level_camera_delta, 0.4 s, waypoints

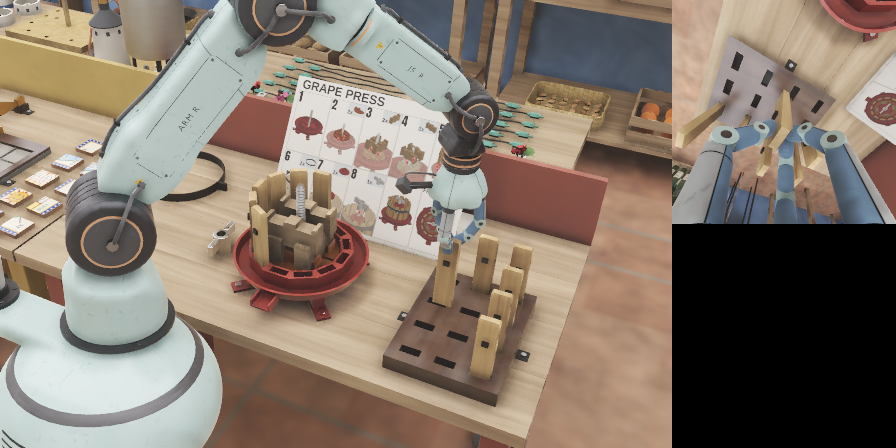R 210 758 1026, 0 100 0, 44 -1 90, 7, tips 0 -17 146, 5 7 143, -6 7 143. Base. Camera 946, 1 58 82, 100 -2 0

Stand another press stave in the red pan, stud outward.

R382481502499499501499t500523487i481486485m518487486 B500500500
